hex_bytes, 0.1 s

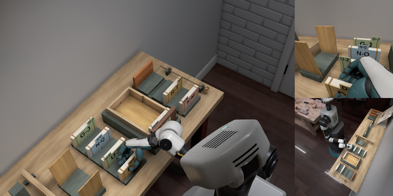R -147 1187 643, -42 74 -53, -83 -7 55, 33, tips 15 23 124, 21 71 125, 4 71 125, -13 71 121, -28 73 109. Base. Camera 2123, -4 78 63, 100 6 0

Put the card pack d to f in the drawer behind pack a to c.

7FA8007F5800800800A78800800800800800800800800800800800800800800800800800800
